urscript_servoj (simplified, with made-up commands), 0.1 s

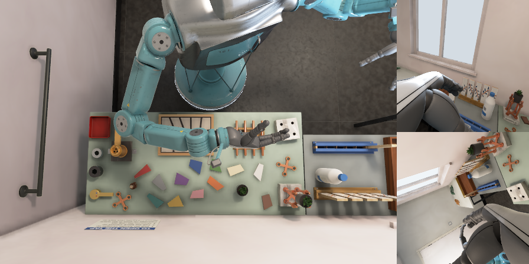R joints 60 43 -37 120 -69 34 -54, 491 -31 408, -5 80 60, 40 57 -72, 96, tips 15 -12 123, 21 106 124, 4 106 125. L joints 14 42 50 133 79 -88 52, 440 375 307, 38 -69 -62, -91 -41 -11, 96, tips 15 12 123, 21 -106 124, 4 -106 125. Torso joints 185. Base. Camera 496 -254 1111, -10 3 -99, 35 94 -1
right: servoj([1.0488, 0.7502, -0.6448, 2.1011, -1.2121, 0.6014, -0.9445])
right: rq_move(0)
right: set_thumb([0.015, -0.012, 0.123])
right: set_index([0.021, 0.106, 0.124])
right: set_middle([0.004, 0.106, 0.125])
left: servoj([0.2512, 0.7288, 0.8797, 2.3150, 1.3830, -1.5436, 0.9108])
left: rq_move(0)
left: set_thumb([0.015, 0.012, 0.123])
left: set_index([0.021, -0.106, 0.124])
left: set_middle([0.004, -0.106, 0.125])
set_torso([0.185])
set_base([0.000, 0.000, 0.0000])

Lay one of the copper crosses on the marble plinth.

right: servoj([1.0717, 0.6922, -0.7381, 2.0404, -0.9946, 0.3304, -0.6509])
left: servoj([0.2501, 0.7269, 0.8785, 2.3142, 1.3816, -1.5425, 0.9085])
set_base([0.000, 0.000, -0.0004])
